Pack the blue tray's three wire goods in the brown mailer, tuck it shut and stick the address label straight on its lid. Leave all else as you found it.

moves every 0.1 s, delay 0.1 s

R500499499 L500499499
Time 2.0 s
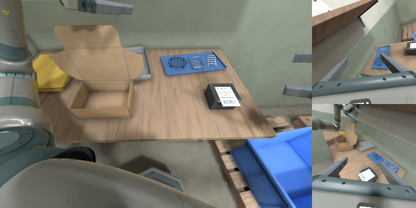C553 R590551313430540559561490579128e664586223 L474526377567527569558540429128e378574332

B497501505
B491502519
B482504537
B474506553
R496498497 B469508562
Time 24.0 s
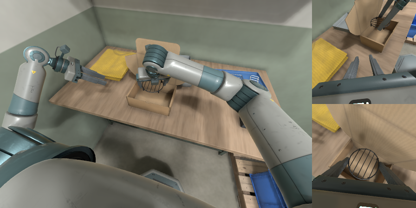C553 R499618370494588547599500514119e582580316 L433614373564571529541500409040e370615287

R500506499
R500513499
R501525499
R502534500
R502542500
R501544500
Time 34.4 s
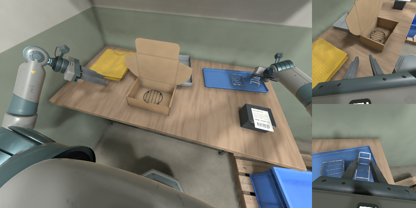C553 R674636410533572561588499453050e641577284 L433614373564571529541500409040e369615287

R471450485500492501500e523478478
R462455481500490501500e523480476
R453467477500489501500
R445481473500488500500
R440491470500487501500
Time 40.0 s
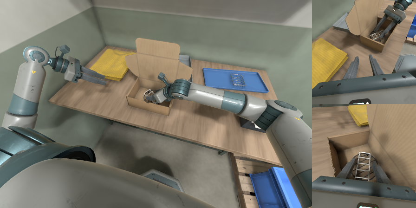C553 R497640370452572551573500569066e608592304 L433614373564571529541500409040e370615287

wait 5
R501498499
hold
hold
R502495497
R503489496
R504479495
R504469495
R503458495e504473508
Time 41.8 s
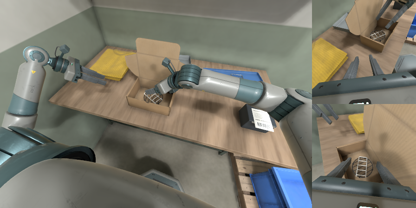C553 R507617364455572553576500565100e616579304 L433614373564571529541500409040e370615287

R559494472500510500500e545499469
R562498471500511500500e546499465
R563499472500512500500
R564500474499512500500
R566500479499511500500
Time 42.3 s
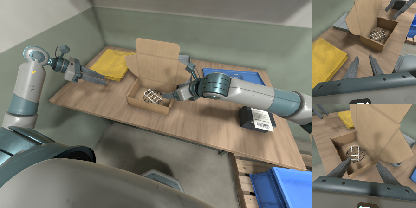C553 R530617355463572559585500553100e635579290 L433614374564571529541500409040e370615288

R567500486500511500500e541495455
R568500496500511500500
R567499505500511500500
R566499514500511499500
R564499522500512499500
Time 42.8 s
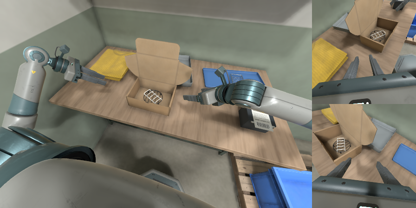C553 R560617355474572565593500537100e650577272 L433614374564571529541500409040e369615288

R563499529500512499500e516491478
R562500532500512500500e512490483
R562499534500512500500
R562499535500512500500
R562498535500512500500
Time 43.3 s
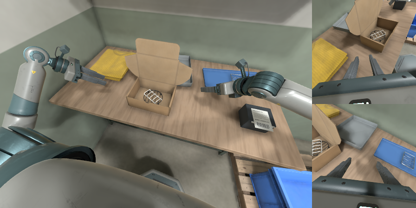C553 R585617369485572567598500521100e656574264 L433614374564571529541500409040e369615288

R562499535501511500500
R562499535501511500500e501495500
R562499535501512499500e499495504
R561498535501512499500e498495506
R561498534500512500500e496496509
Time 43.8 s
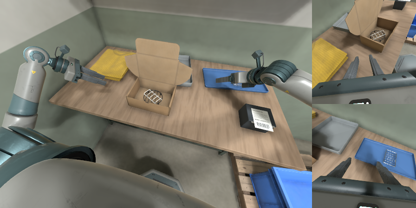C553 R608617383495572569600500507100e656572264 L433614374564571529541500409040e369615288

R561499534500512500500e494497512
R560501534500512500500e492498515
R556509532501511499500
R551518529501511499500
R543530524501510499500
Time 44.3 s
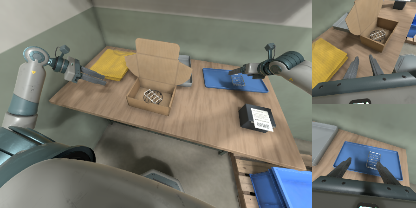C553 R634620398507572569599500489100e653571269 L433614374564571529541500409040e369615287

R535539519501509500500
R527539514500507500500
R519532509500506500500
R510519505
R504508501
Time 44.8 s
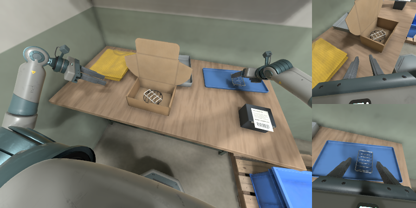C553 R643633404513572568598501481100e648578274 L433614373564571529541500409040e369615287

hold
hold
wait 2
R501503502
R502508506
R504514510
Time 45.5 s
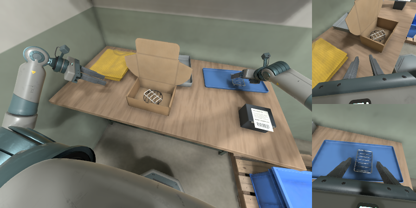C553 R644636405513572568598500480100e648579275 L433614374564571529541500409040e369615287

R504518513
R504518514
R504517513
R503513511
R503510507
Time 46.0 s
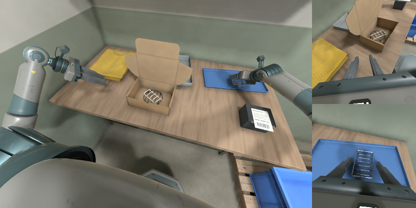C553 R645642410513572568598500480100e642582280 L433614373564571529541500409040e369615287

R501505504
hold
hold
hold
R500499498500500500492
hold
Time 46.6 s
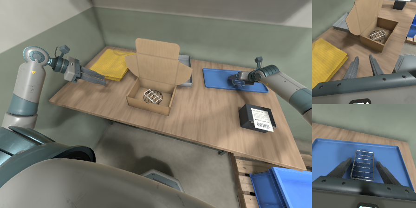C553 R645644412513572568598500480100e641583281 L433614373564571529541500409040e369615287

R500499498500500500492
R500499499501500500492
R500499499501500500492
R501499499500500500492
R501499499500500500492
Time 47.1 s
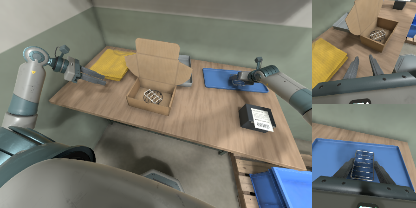C553 R645644412513572568598500480080e641583281 L433614373564571529541500409040e369615287

hold
R500499499500500500492
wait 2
R500494498
R500487498
R498475497e505487499
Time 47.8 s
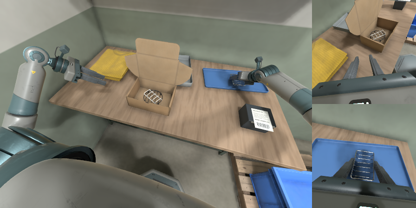C553 R645643411514572568598500480079e641582281 L433614373564571529541500409040e369615287

R495464495e508481498
R489454491500499500500
R483448487500498500500
R475449482500497500500
R468454477500497500500
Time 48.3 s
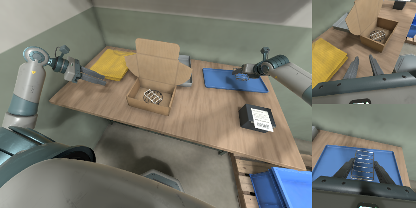C553 R640626408513572568598500482079e647574278 L433614373564571529541500409040e369615287

R458467470500496500500
R451480465500496500500
R446491461500496500500e510500485
R443496460500496501500e508502487
R442499459500496501500e505503491
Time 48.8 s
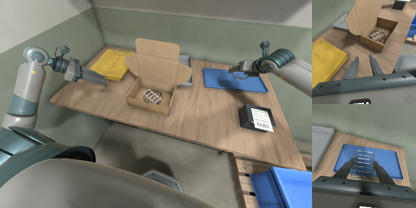C553 R619616393509571569599499487079e652571271 L433614374564571529541500409040e369615287

R441500459499496501500
R441501459499496500500
R441501458499496500500
R441501458500496501500
R441500459500496501500e493508508
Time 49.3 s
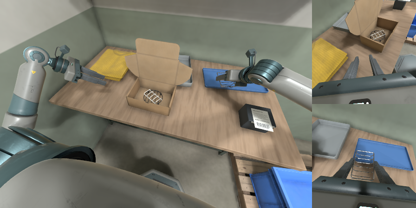C553 R597617378506572569600499492079e652574270 L433614374564571529541500409040e369615287

R441500459500496501500e491506512
R441500460500495500500
R441499460500495500500
R440500460499496500500
R439499464499496500500e473511531
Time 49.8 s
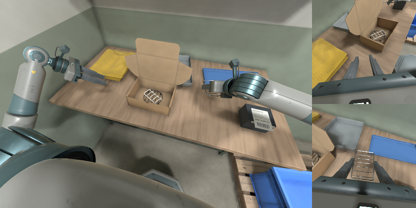C553 R573617361502572570600500498079e647578276 L433614374564571529541500409040e369615288

R438499469500496500500e467510536
R436499478500496500500e461509541
R435500486500496501500e454509543
R433499497500496501500e447508545
R432499506500496500500e443505545
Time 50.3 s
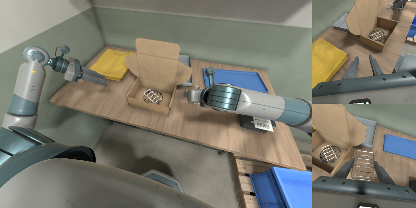C553 R546617353498572570600500503079e630582293 L433614374564571529541500409040e370615288

R432499514500496500500
R433499519500496500500
R435498521500496501500
R436498522501496501500
R437498522501496501500e445497525
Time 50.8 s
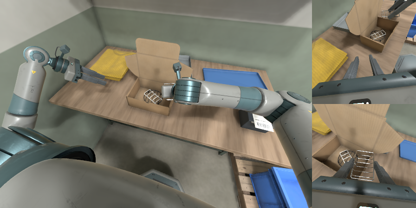C553 R516617361494572569600500509079e606583308 L433614373564571529541500409040e370615287

R440499522501496500500
R450498518501496500500
R462499513
R479498507
R491499503500499501500
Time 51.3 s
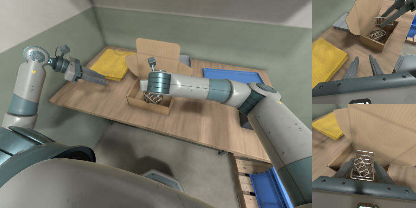C553 R499617367491572569599500513079e588582315 L433614373564571529541500409040e370615287

R498499500
hold
hold
hold
R501505499
R501513500
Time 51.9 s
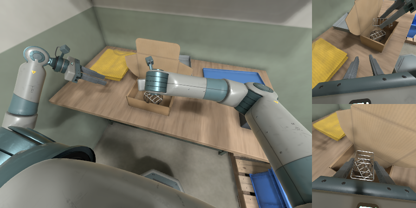C553 R498617368491572569599500513079e588582315 L433614373564571529541500409040e370615287

R501526502
R501534503
R501536503
R501532502
R501524501
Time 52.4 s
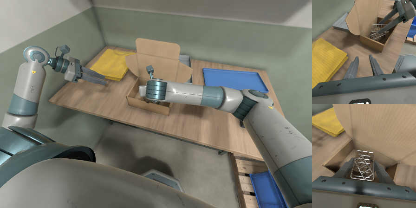C553 R498630369491572569599500513079e588590312 L433614373564571529541500409040e370615287

R501517500
R501510499500499500500
R500505498500499500513
hold
R500500499
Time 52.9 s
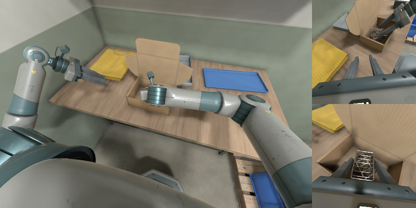C553 R498635369490572569599500514092e589593311 L433614373564571529541500409040e370615287

hold
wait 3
R501497498
R501494497
R501487496
R501479494e499488505
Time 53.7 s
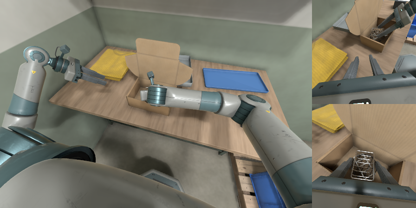C553 R498634369490572569599500514092e589592311 L433614373564571529541500409040e370615287

R500467494e498480508
R499459495e497475510
R499459497
R499466499
R500478500
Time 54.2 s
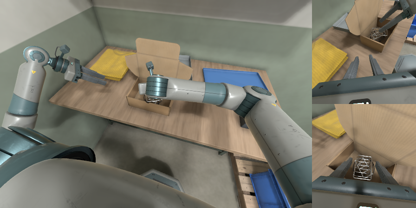C553 R498619368490572569599500514092e588583314 L433614373564571529541500409040e370615288

hold
hold
hold
hold
R500499498 B496501500
B485504500
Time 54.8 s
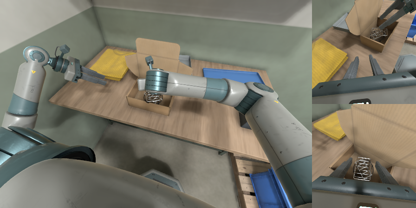C553 R498617368490572568599500514092e588582314 L433614373564571529541500409040e370615287

B469509500
B455513500
B447515500
B447515500
B455513500
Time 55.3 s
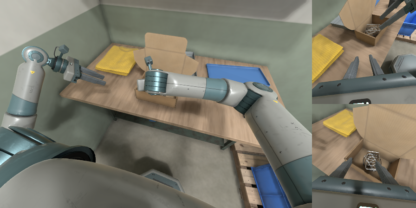C553 R497616368490572569599500514092e588582316 L433614373565571529541500409040e370615288

B469509500
B486504500
hold
hold
hold
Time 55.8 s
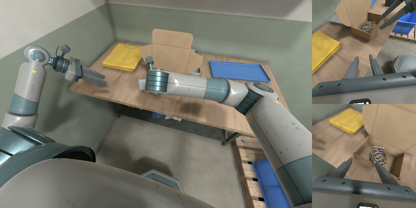C553 R498617368490572568599500514092e588582314 L434614374564571529541500409040e370615288

hold
hold
R500498498
hold
hold
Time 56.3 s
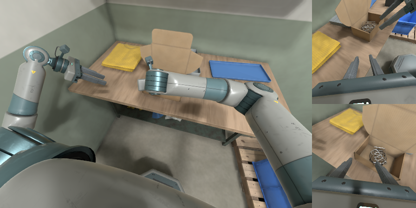C553 R498617368490572569599500514092e588582315 L433614374564571529541500409040e370615288

hold
hold
R508496496500498500460 L506496504500502501500
R518492494500496500460 L513492512500505502500
R534486490500493500460 L524485524500510503500
R546482487500490500481 L532480533500513504500e501459555
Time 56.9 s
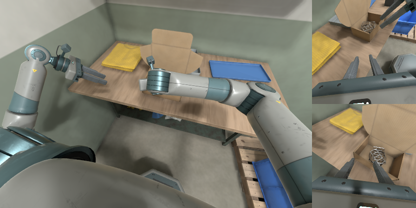C553 R501616367489572568599500517052e595581313 L436613376565572527538500408040e370611294

R550480485501489500500 L533479536500514504500e500449557
R548480485501490500500 L531480534500513504500e502448553
R543482486501490500500 L527481532501512504500e513461550
R542483490500490500500 L527481532501512503500e528477552
R542484493500489500500 L529481533501513503500
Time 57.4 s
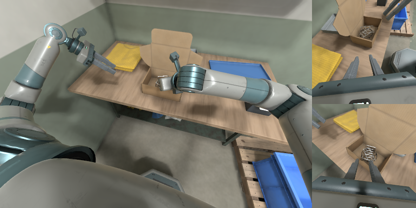C553 R521608361478571566595500532040e619576303 L449605392564576512518501402040e373594316

R544483499500487501500 L532480535500514504500
R546484508500484500500 L535478538500515505500
R548485517500481500500 L538476542501516506500
R549485525500479500500 L540475544501517506500
R549485529500478501500 L540475544501517506500e570454556
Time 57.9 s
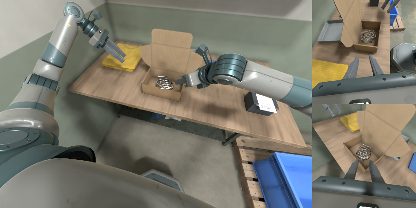C553 R538602364465572560586500551040e639569288 L461598406561579499498501400040e396585341

R550484531500477501500 L540475544501517505500e566439550
R550484532501476501500 L536476540501516505500e561434539
R550483531502476501500 L528480533501512504500e554439530
R549484531501476501500 L519485522501508503500
R548484530501477500500 L510492512501504502500
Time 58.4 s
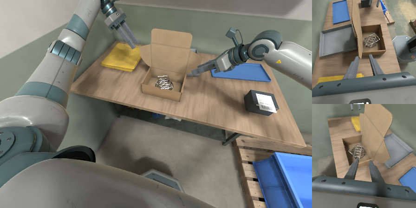C553 R558596378447571545565500576040e645564281 L475589423554583485475499403040e419562357

R542485530500477499500
R530485531499479496500
R515486531498481492500
R498486530496484488500
R487488527496486486500 L499499498
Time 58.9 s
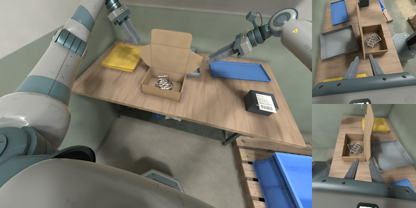C553 R572591392438574526539500592040e632558295 L477588426552584485472500404040e421560358

R484489522496490487500
R487492514497493489500
R493495507
hold
hold
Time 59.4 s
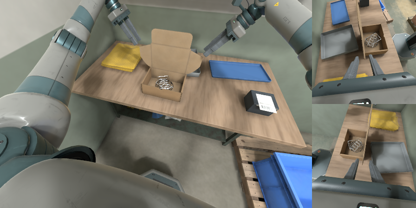C553 R567588399447584515527500596040e617549306 L477588426553584485473500404040e422560357

hold
hold
hold
hold
hold
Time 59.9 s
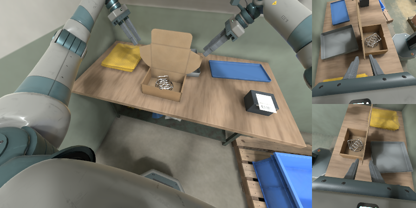C553 R567588399448584515527500596040e617549306 L477588426553584485472500404040e422560357

L501498497
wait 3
R498504498 L503502497
R494509498500501500490 L505505496500500500490
R490518499 L509511495
R486523500 L512515494500501500500
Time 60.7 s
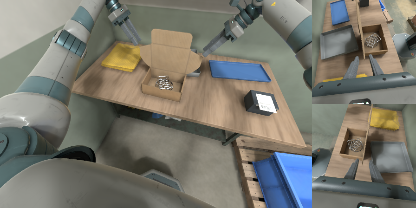C553 R566589400448584515528500596031e617550306 L477589425552584485473500404030e421562357

R485526501 L514519494
R485523502500500500484 L516522494501501500484
R488518501 L515520494
R492512500 L513518494
R496506499 L509512495500500500500
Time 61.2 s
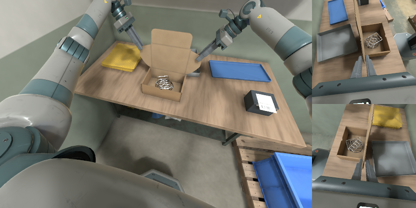C553 R560599401448584515528500596014e615555308 L483597423552584485472500404014e421568356

L506507496
hold
L502500498
hold
hold
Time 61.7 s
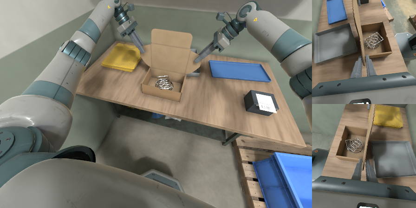C553 R559600401448584515528500596014e614556308 L485600423552584485472500404014e422569356

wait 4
R501499498500500500496 L500499498500500500496
hold
R501499498500500500497 L500499498500500500496
L501498498500500500497
R500499498501500500497
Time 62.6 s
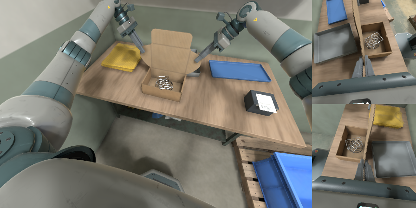C553 R560600401448584515528500596005e614556308 L485600423552584484472500404005e422569356

L501498498500500500497
hold
hold
hold
R500499498500500501505
L501499498500500500505
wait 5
R500499497500503500500 L501499497500497500500
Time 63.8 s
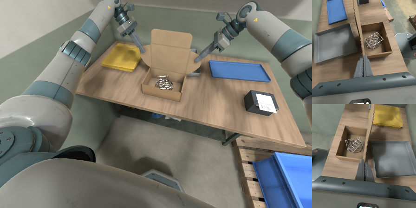C553 R560600401448584516528500596002e615556308 L485600423552584485472500404002e422569356

R499499496500507500500 L500499496500493500500
R498499494500513500500 L500499494500487500500
R497499492500517500500 L500499492500482500500
R497499491500520501500 L500499490500479500500
R496499491500522501500 L500499490500478500500
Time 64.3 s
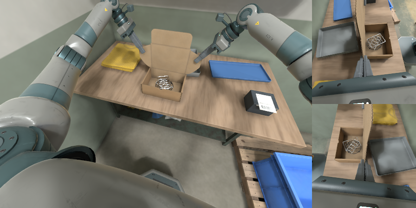C553 R559600399452584525545499589002e622557303 L485600421554584495489500401002e413574353

R495499491500523501500 L501499489500478500500
R494498491500523501500 L502498489500477500500
R494499491500523501500 L502498489500477500500
R493499491500522500500 L502499489500477500500
R493499491500523499500 L503499489500477500500
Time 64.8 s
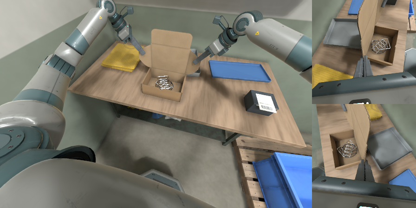C553 R557600396462584540572499570002e629555298 L485600417553584513522501402002e402579347

R492499491499523499500 L503499488500477501500
R492500492500523499500 L504499488501477501500
R492500492500523499500 L503500488501477501500
R492500492500523499500 L504500488501477501500
R492501492499523499500e484489512 L504501488500477501500
